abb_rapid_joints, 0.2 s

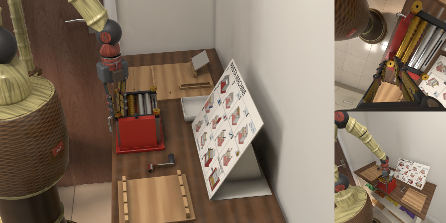R joints -14 -8 42 113 -2 32 51, 408 92 159, 0 -2 -100, 58 81 -1, 22. Torso joints 270. Base. Camera 1177 -1131 1026, -37 77 -52, 91 40 -5
MoveAbsJ [-14.2,-8.0,42.2,113.4,-1.7,32.4,51.2], vmax, fine, tool0;
g_MoveTo 22.1;
Set_torso [269.9];
Set_base [0.0,0.0,0.0];

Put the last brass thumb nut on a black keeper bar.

MoveAbsJ [-14.6,-8.3,42.5,113.3,-2.4,32.2,80.6], vmax, fine, tool0;
g_MoveTo 12.6;
